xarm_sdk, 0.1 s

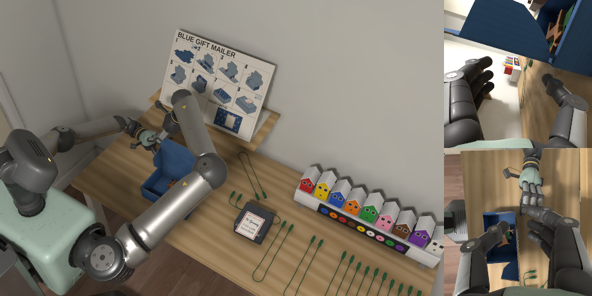R 620 3 1066, 6 47 -88, 100 2 7, 28, tips 0 -24 145, 23 23 147, 0 22 146, -23 22 147. L 657 40 886, -17 -99 -1, -20 4 -98, 79, tips 0 49 145, 23 -47 147, 0 -48 147, -23 -48 146. Base. Camera -225 -721 2243, 57 32 -75, 52 -85 3
right.set_servo_cartesian([620.3, 2.6, 1066.2, 175.2, -27.9, 93.2])
right.set_gripper_position(189)
right.move_thumb(0.0, -23.6, 144.9)
right.move_index(23.0, 22.6, 146.8)
right.move_middle(0.0, 22.2, 146.3)
right.move_ring(-23.0, 22.3, 146.7)
left.set_servo_cartesian([657.1, 39.7, 886.2, -90.5, -11.5, 170.5])
left.set_gripper_position(531)
left.move_thumb(0.0, 48.8, 145.3)
left.move_index(23.0, -47.3, 146.9)
left.move_middle(0.0, -47.7, 146.9)
left.move_ring(-23.0, -47.8, 146.4)
base.move(0.0, 0.0, 0.0)

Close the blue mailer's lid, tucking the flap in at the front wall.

right.set_servo_cartesian([619.2, 0.6, 1051.5, 175.2, -28.0, 93.2])
right.set_gripper_position(130)
right.move_thumb(0.0, -19.0, 144.9)
right.move_index(23.0, 18.0, 146.8)
right.move_middle(0.0, 18.3, 146.3)
right.move_ring(-23.0, 17.7, 146.7)
left.set_servo_cartesian([653.9, 12.0, 884.7, -90.3, -12.7, 170.4])
left.set_gripper_position(534)
left.move_thumb(0.0, 49.5, 145.3)
left.move_index(23.0, -47.4, 146.9)
left.move_middle(0.0, -47.2, 146.9)
left.move_ring(-23.0, -48.1, 146.4)
base.move(0.1, -0.2, 0.0)
